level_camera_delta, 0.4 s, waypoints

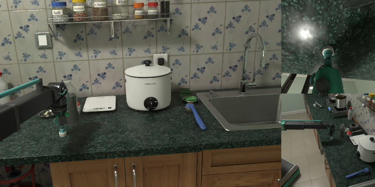R -358 527 1064, 0 100 0, 88 0 47, 0. Camera 540, -1 32 95, 100 4 0

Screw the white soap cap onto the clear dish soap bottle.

R500429501530472491500
